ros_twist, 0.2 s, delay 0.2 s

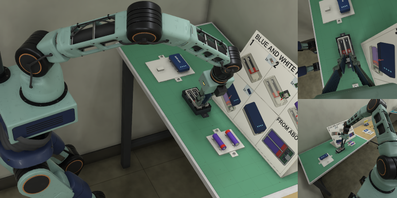R 554 -153 49, 3 38 -93, 100 -9 0, 16. Base. Camera -287 -1130 1204, 39 62 -68, 87 -49 5

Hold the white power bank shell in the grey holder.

twist: {linear: {x: 0.003, y: 0.008, z: 0.006}, angular: {x: -0.56, y: 0.07, z: 0.00}}
gripper: {position: 0.017}
cmd_vel: {linear: {x: 0.000, y: 0.000}, angular: {z: 0.00}}
